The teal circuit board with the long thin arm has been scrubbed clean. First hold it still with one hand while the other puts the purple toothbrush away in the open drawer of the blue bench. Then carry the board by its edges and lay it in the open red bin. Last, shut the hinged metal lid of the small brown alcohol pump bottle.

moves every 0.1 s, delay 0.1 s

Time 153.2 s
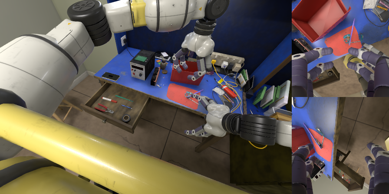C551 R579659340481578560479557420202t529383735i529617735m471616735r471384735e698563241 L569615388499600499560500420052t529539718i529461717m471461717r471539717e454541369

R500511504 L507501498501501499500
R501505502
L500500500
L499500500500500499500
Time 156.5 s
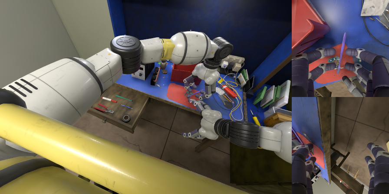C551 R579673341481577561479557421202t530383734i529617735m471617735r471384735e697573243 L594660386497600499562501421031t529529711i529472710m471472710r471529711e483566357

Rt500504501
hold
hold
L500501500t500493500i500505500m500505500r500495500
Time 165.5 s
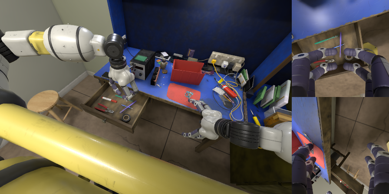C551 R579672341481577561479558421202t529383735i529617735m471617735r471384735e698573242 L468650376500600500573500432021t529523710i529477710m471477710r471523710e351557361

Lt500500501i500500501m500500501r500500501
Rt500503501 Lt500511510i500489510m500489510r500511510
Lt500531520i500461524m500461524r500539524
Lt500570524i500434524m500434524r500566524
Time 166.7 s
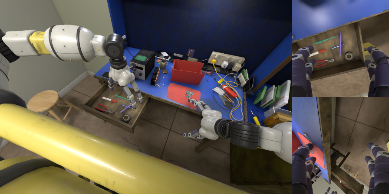C551 R579673341481577561479558421202t530383735i529617735m471617735r471384735e698573242 L468650376500600500573500432201t529617734i529384734m471383735r471616734e351557361

R500492500 L509495500t500487500i500512500m500512500r500487500
R501483500t500503500e500484500 L519490500t500489500i500512500m500511500r500488500
R505474500t500501500e503477495 L530483500t500493500i500511500m500511500r500489500
R512471499t500498499e507475486 L538478500t500495500i500511500m500511500r500489500
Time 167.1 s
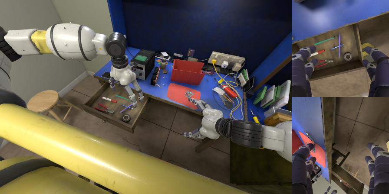C551 R579670341481577561479557421202t530386735i529617735m471617735r471384735e698571242 L471648376500600500574500432184t529605735i529395735m471394735r471604735e354556363

R526473497e513477470 L544476499t500495500i500511500m500511500r500489500
R539474497t500498500 L548476500t500494500i500511500m500510500r500489500
R546474496 L549477500t500493500i500512500m500511500r500488500
R549475496e515481444 L551481500t500492500i500512500m500511500r500488500
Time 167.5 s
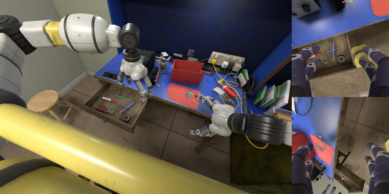C551 R589658340481578560479556420202t530384735i529617735m471617735r471384735e702561231 L488639376500600500574500432162t529597735i529409735m471408735r471591735e371551370

R549475496e511483446 L552485501t500492500i500512500m500511500r500488500
R548475496e509487447 L552489501t500491500i500512500m500511500r500488500
R548476495 L553493501t500491500i500512500m500511500r500488500
R548475496 L554496501t500491500i500512500m500511500r500488500
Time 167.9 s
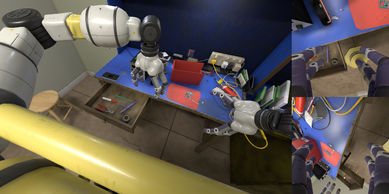C551 R608648338480578560479556420202t530383735i529617735m471617735r471383735e708555208 L510633376499600499574500432136t529586735i529424735m471421735r471576735e393548375

R544478496 L554499501t500490500i500512500m500511500r500488500
R538480497 L553501501t500490500i500512500m500512500r500488500e549497501
R530485497e500499474 L554502501t500490500i500512500m500512500r500488500
R520490498 L554502501t500490500i500512500m500512500r500488500
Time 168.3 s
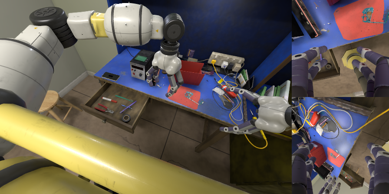C551 R627638336480578560479556420202t530383735i529617735m471617735r471383735e709555189 L532631376498600498574500432109t529574735i529439735m471435735r471561735e415547377

R510494500 L554501502t500489500i500512500m500512500r500488500
L552503502t500488500i500511500m500512500r500489500
L550503502t500488500i500505500m500511500r500495500
L544502501t500488500i500504500m500506500r500496500
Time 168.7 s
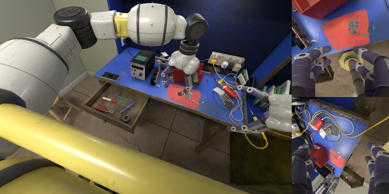C551 R632636335480578560479556420202t530383735i529617735m471617735r471383735e709555185 L554632376498600498574500432080t529559735i529453735m471450735r471546735e438547374

L533501501t500487500m500504500
L522501501t500498499i500506499m500505499r500494499
L511501502t500496500i500501500m500501500r500499500
Lt500497500
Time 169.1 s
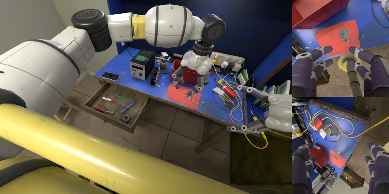C551 R632636336480578560479556420202t530383735i529617735m471617735r471383735e708555185 L569633376498600499573500432062t529545735i529458735m471458735r471542735e452548371

hold
Lm500499500
L501501501t500495500i500505500m500506500r500495500
L505507504t500495500m500506500
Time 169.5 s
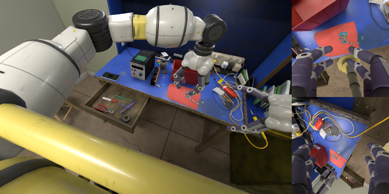C551 R632636336480578560479556420202t530383735i529617735m471617735r471383735e709555185 L570633377500600500574500432059t529543735i529458735m471458735r471542735e452548371

L511514507500501499500t500495500i500505500r500495500
L517522510t500497499i500504499m500504499r500496499
L520528513501500499500t500499500i500501500m500501500r500499500
L516532510
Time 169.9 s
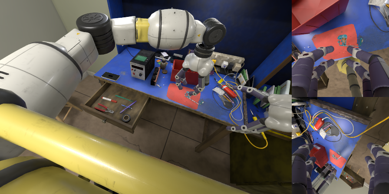C551 R632636335481578560479556420202t530383735i529617735m471617735r471383735e709555185 L574637379500600499573499431047t529537734i529464734m471464735r471536734e456551370

L509533506
L503529503
L501525501
L500518500
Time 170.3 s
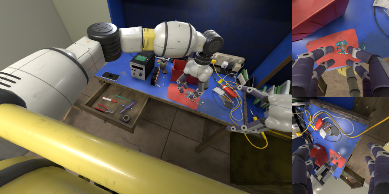C551 R632636336481578560479556420202t530383735i529617735m471617735r471383735e709555185 L578650382500600499573500432047t529537735i529464734m471464735r471536734e462559368

L500513499
L500506500
hold
L500500500
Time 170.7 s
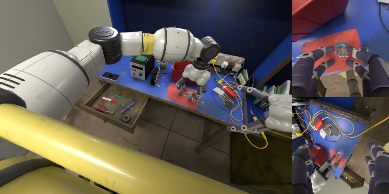C551 R632636335480578560479556420202t530383735i529617735m471617735r471383735e709555185 L579656382501600500573500432047t529537735i529464734m471464735r471536734e461562369

L500500500
hold
L500501500
L500503500
L500504500
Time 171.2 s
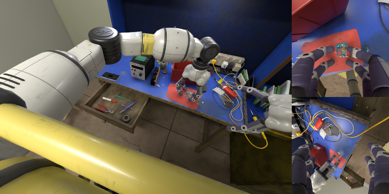C551 R632636335480578560479556420202t530383735i529617735m471617735r471383735e709555185 L578656382501600500573500432047t529537735i529464734m471464735r471536734e461562369

L500504500
L500500500
Lm500499500
hold
hold
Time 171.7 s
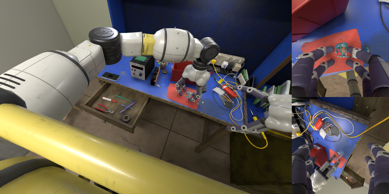C551 R632636335480578560479556420202t530383735i529617735m471617735r471383735e709555185 L578657382501600500573500432047t529537735i529464734m471464734r471536734e461562369

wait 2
Lt500491500i500508500m500508500r500492500
Lt500488500i500512500m500511500r500488500
Lt500493500i500506500m500506500r500494500
Lt500497499i500505499m500505499r500495499
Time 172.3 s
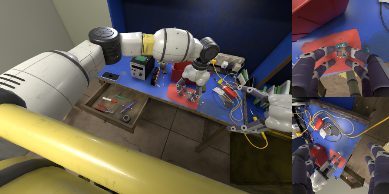C551 R632636335480578560479556420202t530383735i529617735m471617735r471383735e709555185 L578657382501600500573500432033t529529735i529470735m471470734r471530735e461562369

Lt500494498i500509497m500509497r500491497
Lt500492497i500511496m500511496r500489496
Lm500509498
Lm500504499r500496499
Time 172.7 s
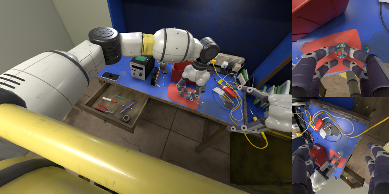C551 R632636335480578560479556420202t530383735i529617735m471617735r471383735e709555185 L578657382501600500573500432027t530526734i529473734m471480732r471520732e461562369

hold
hold
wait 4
L500498500
L500491500
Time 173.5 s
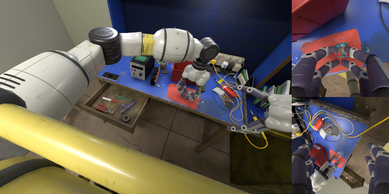C551 R632636335480578560479556420202t530383735i529617735m471617735r471383735e709555185 L578657382501600500573500432027t530526734i529473734m471484731r471516731e461562369

L501482500
L501474500501501500500
L500467499
L500456499501500500500
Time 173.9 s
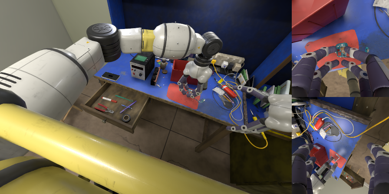C551 R632636336480578560479556420202t530383735i529617735m471617735r471383735e709555185 L579649382501600501573500431027t530526734i529473734m471484731r471516731e461559369

L500447501502499499500
L500443504502499499500
L500446511503497500500
L501456526503492501500
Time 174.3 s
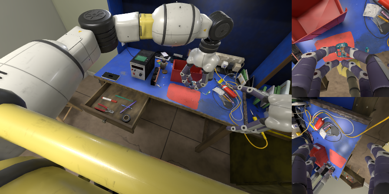C551 R632636336480577560479556420202t530383735i529617735m471617735r471383735e709555185 L579628383503600505573501432027t530526734i529473734m471484731r471516731e459548369

L503469540504488500500
L503485552505485500500
L503496556506484500500
L503500558506483500500
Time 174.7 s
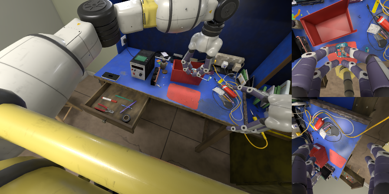C551 R632636335481578560479556420202t530383735i529617735m471617735r471383735e709555185 L580616400501600510584504446027t530526734i529473734m471484731r471516731e463540366

L504501557507483499500
L503501553508484499500
L503501548508486500500
L503501536507490500500
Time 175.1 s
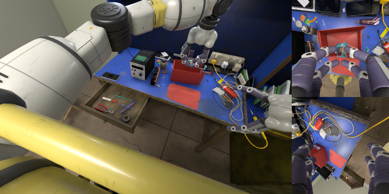C551 R632636335481578560479556420202t530383735i529617735m471617735r471383735e709555185 L581616423498599515594506467027t530526734i529473734m471484731r471516731e474542360

L503501524506493500500
L501501512
hold
hold
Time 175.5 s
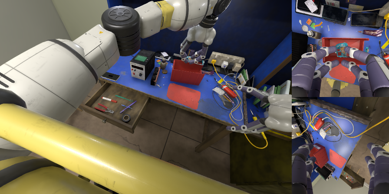C551 R632636336481578560479556420202t530383735i529617735m471617735r471383735e709555185 L581616431497598518597508475027t530526734i529473734m471484731r471516731e483543355

hold
hold
L501511500500500499500
L500523501499500499500
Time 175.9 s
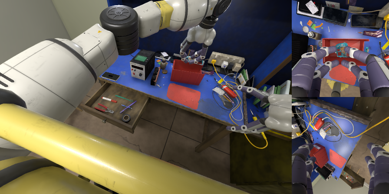C551 R632636336480578560479556420202t530383735i529617735m471617735r471383735e709555185 L581616432497598521597508475027t530526734i529473734m471484731r471516731e482543356

L499533502497500500500
L499534502497500500500
L500534501497500499500
L500534500497500499500
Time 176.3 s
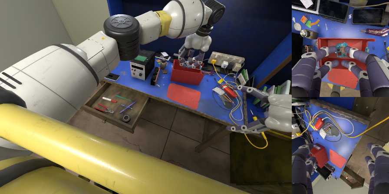C551 R632636336480578560479556420202t530383735i529617735m471617735r471383735e708555185 L581629432497599517597507475027t530526734i529473734m471484731r471516731e482549357

L500531501
L501529500498500500500
L501525501
L502524500499500500500
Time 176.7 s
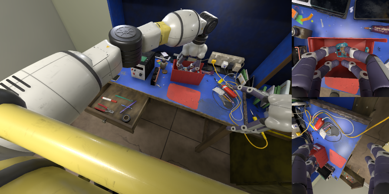C551 R632636336480578560479556420202t530383735i529617735m471617735r471383735e709555185 L581642432498599513597506475027t530526734i529473734m471484731r471516731e484557356

L502522500499500500500
L501521500
L500517501499500498500
L499512502500500497500
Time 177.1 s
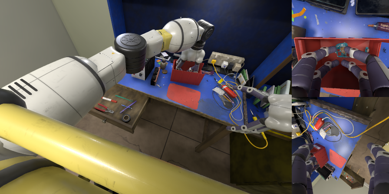C551 R632636335480578560479556420202t530383735i529617735m471617735r471383735e708555185 L582651432498599511597505475027t530526734i529473734m471484731r471516731e488563354

L498509501500500496500
L499508500499501496500
L499505500
hold
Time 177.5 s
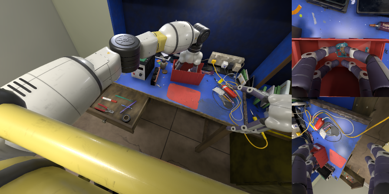C551 R632636335480578560479556420202t530383735i529617735m471617735r471383735e709555185 L582655432502599510597501474027t530526734i529473734m471484731r471516731e482565358

hold
hold
hold
hold
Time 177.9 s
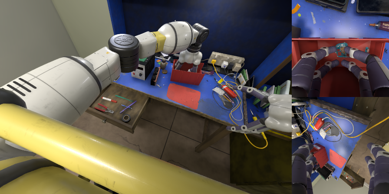C551 R632636335480578560479556420202t530383735i529617735m471617735r471383735e709555185 L582655432503599510597500474027t530526734i529473734m471484731r471516731e481565358

L500500500
L500501501
hold
hold
hold
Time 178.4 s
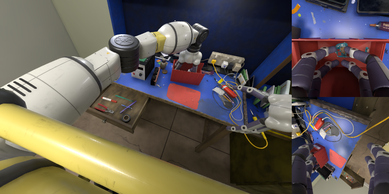C551 R632636335480578560479556420202t530383735i529617735m471617735r471383735e709555185 L581655432503599510597500474027t530526734i529473734m471484731r471516731e481565358

hold
Lt500496498i500507497m500496501r500504501
Lt500501500i500500499m500489503r500511503
Lt500505500i500495500m500486503r500515503
Lt500506501i500494501m500488503
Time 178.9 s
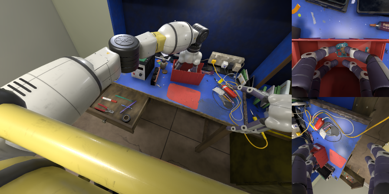C551 R632636335480578560479556420202t530383735i529617735m471617735r471383735e709555185 L581655432503599510597500474028t530527734i529473733m471477733r471523733e481565358

Lr500507501
Lt500501500
Lm500499500
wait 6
L504491499501499502500t500512500i500488500m500488500r500512500
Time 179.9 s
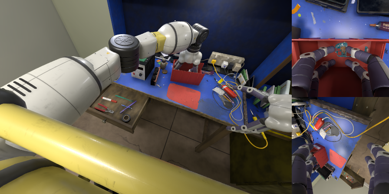C551 R632636335480578560479556420202t530383735i529617735m471617735r471383735e709555185 L581655432503599510597500474038t530532734i529468735m471468735r471532734e481565358

L507481498503499504500t500524500i500476500m500476500r500524500
L510469497504499505500t500530500i500470500m500470500r500530500
L508464498505499504500t500520500i500479500
L504456499506500501500
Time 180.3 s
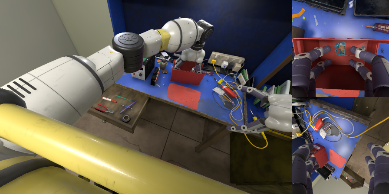C551 R632636336480578560479556420202t530383735i529617735m471617735r471383735e708555185 L583649432499599513597504475082t530555735i529447735m471446735r471553734e487562355

L501449500507500498500
L499445501507501496500m500499500
L498447502507503495500
L491459508506508495500
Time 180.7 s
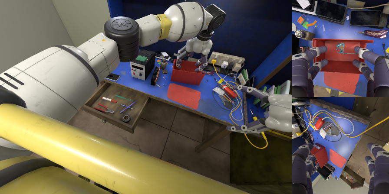C551 R632636336480577560479556420202t530383735i529617735m471617735r471383735e709555185 L585629432500597523597506476102t530564735i529436735m471436735r471564734e481549358

L481474516506513496500
L475489523505517496500
L474497524504518497500
L474501523503518497500
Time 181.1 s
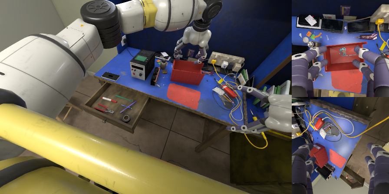C551 R632636335480577560479557420202t530383735i529617735m471617735r471383735e709555185 L579616438510594533592504461102t530564735i529436735m471436735r471564734e462541366

L474502524504519497500
L474502524504518497500
L474502524504518498500
L474502524505518498500
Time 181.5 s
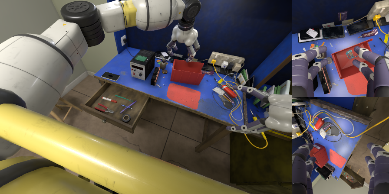C551 R632636335480577560479557420202t530383735i529617735m471617735r471383735e709555184 L570616448522591534579505438102t530564735i529436735m471436735r471564734e443543373

L474503524505518497500
L474504524505517497500
L474505524505517497500
L474510523505517497500
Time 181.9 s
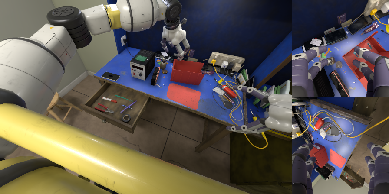C551 R632636335480577560479557420202t530383735i529617735m471617735r471383735e709555185 L560617458533588534560508420102t530564735i529436735m471436735r471564734e427548376

L473515522505517498500
L475521520504516498500
L479523517504514498500
L483519513503510498500
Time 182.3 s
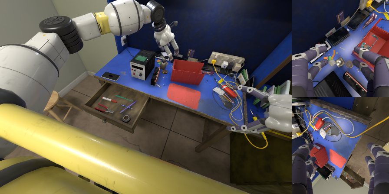C551 R632636335480577560479557420202t530383735i529617735m471617735r471383735e709555185 L550622466543585530538513409102t530564735i529436735m471436735r471564734e414556377

L489512509503507498500
L495506504
L498503501501501500500
hold
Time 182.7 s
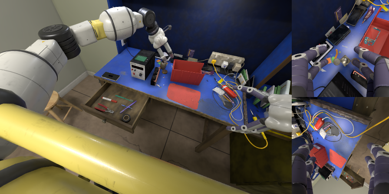C551 R632636335480578560479556420202t530383735i529617735m471617735r471383735e709555185 L545628470549583528528515405102t530564735i529436735m471436735r471564734e409562378

hold
L500507502495499501500t500494500i500506500m500506500r500494500
L501514504490498501500t500488500i500512500m500512500r500488500
L502518505488498501500t500488500i500512500m500512500r500488500
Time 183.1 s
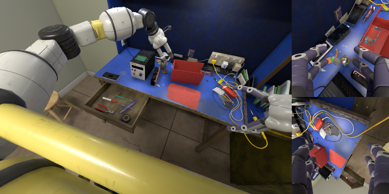C551 R632636336480578560479556420202t530383735i529617735m471617735r471383735e709555185 L545628470549583528528515405102t530564735i529436735m471436735r471564734e410563378

L501517504489499501500t500489500i500512500m500512500r500488500
L501512503490499501500t500497499i500504499m500504499r500496499
L501509502491500501500t500496500i500504500m500504500r500497500
L502506501494500502500t500497499i500504499m500504499r500497499
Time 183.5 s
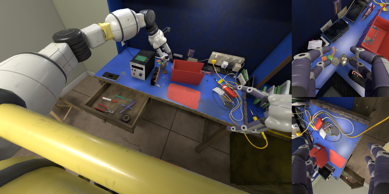C551 R632636336481578560479556420202t530383735i529617735m471617735r471383735e709555185 L545636472547587512529498404072t530549734i529451735m471451735r471549734e422566377

L501503500496501502500t500493499i500509498m500509498r500491499
L501501499498501501500t500499500i500502500m500502500r500498500
L500500499i500498501m500498501r500501501
L500498499505500500500t500503501
